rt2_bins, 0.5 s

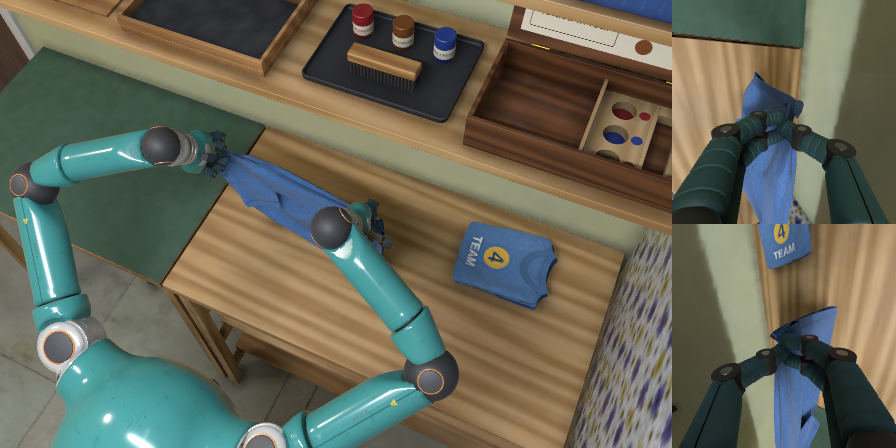R 568 -187 318, 58 0 -82, -82 0 -58, 0, tips 0 -3 141, 12 7 144, -12 5 144. L 578 183 319, 57 1 -82, 82 0 57, 0, tips 0 3 141, 12 -7 144, -12 -6 144. Base. Camera -51 -535 1506, 42 30 -86, 48 -88 -7

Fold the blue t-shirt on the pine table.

0 146 128 113 128 128 128 255 128 128 128 128 128 128 128 128 128 145 128 113 128 128 128 255 128 128 128 128 128 128 128 128 128 128 128 128
